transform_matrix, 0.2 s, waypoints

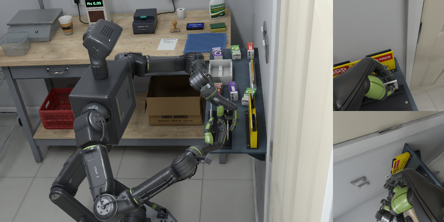R 501 -143 208, 5 84 54, 62 40 -68, 27, tips 15 26 125, 24 68 126, 7 67 126, -10 40 66, -21 39 59. L 526 -4 78, 8 -42 -90, -98 -19 0, 6, tips 15 -36 124, 24 -57 125, 6 -56 125, -10 -40 66, -21 -40 59. Base. Camera 707 -1403 1188, -24 78 -58, 97 22 -10
right matrix: 0.783 0.620 0.050 0.501 -0.367 0.396 0.842 -0.143 0.502 -0.678 0.537 0.208; gripper: 0.027; thumb: 0.015 0.026 0.125; index: 0.024 0.068 0.126; middle: 0.007 0.067 0.126; ring: -0.010 0.040 0.066; little: -0.021 0.039 0.059
left matrix: 0.173 -0.982 0.080 0.526 -0.886 -0.191 -0.422 -0.004 0.430 0.002 -0.903 0.078; gripper: 0.006; thumb: 0.015 -0.036 0.124; index: 0.024 -0.057 0.125; middle: 0.006 -0.056 0.125; ring: -0.010 -0.040 0.066; little: -0.021 -0.040 0.059
base: 0.000 0.000 0.000

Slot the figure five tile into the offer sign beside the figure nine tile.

right matrix: 0.783 0.620 0.050 0.501 -0.367 0.396 0.842 -0.142 0.502 -0.678 0.537 0.208; thumb: 0.015 0.025 0.125; ring: -0.010 0.041 0.065
left gripper: 0.000; thumb: 0.015 -0.040 0.124; index: 0.024 -0.052 0.125; middle: 0.006 -0.051 0.125; ring: -0.010 -0.040 0.065
